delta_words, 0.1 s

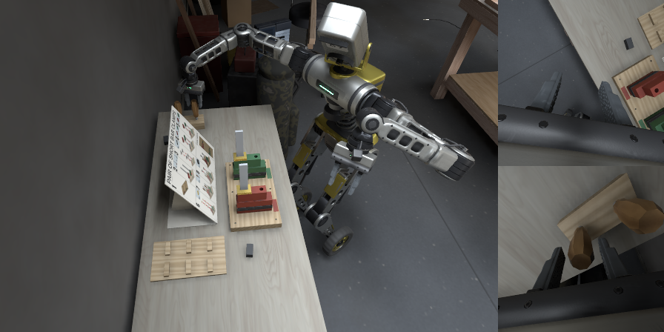R -267 969 1296, 0 100 1, -97 0 23, 49. L 269 769 627, -24 91 -34, -81 0 59, 53. Base. Camera 1102, 0 74 68, 100 1 0

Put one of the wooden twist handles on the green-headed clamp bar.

R down 3 L right 0 B500500500
